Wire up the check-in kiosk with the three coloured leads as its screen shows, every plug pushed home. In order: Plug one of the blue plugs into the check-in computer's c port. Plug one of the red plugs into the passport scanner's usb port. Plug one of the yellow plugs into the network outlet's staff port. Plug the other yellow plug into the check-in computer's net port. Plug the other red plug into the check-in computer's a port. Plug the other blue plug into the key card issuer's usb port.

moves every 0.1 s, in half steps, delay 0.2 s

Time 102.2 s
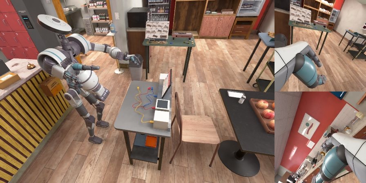C540 R436583391594497465465495406119t521486652i530630654m506630655e410691481 L493701631571567477469500405016t521468653i523416655m509446592e383682711

B503537500
B503536499
B502535499
B502534500
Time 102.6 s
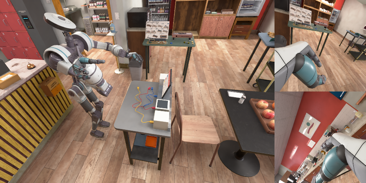C540 R440583405594497465465495406119t521486652i530630654m506630655e413691493 L497701645571567476469500405016t521468653i523416655m509446592e386682723

B502533500
B502531499
B502529499
B502527500
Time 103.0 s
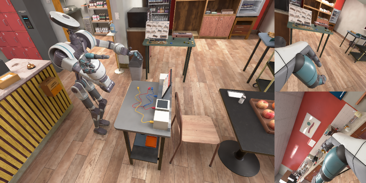C540 R444583418594497465465495406119t521486652i530630654m506630655e417691507 L501701658571567476468500405016t521468653i523416655m509446592e390682736

B502525500
B501523500
B501520500
B501518500
